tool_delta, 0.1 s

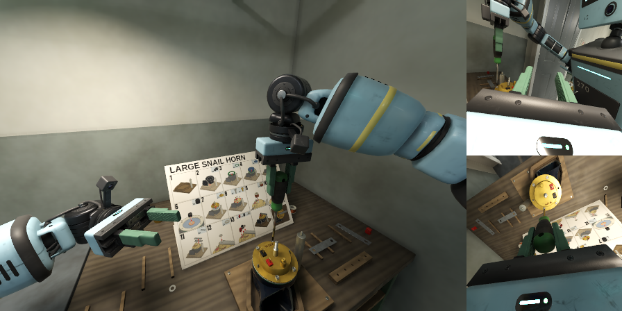R 108 208 343, -1 100 0, -98 -1 -22, 32. L -124 221 236, 93 -20 -30, -30 0 -95, 46. Base. Camera 469, 0 34 94, 100 0 0

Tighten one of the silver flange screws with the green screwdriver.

R500500500500500500468 L500500500 B500500500
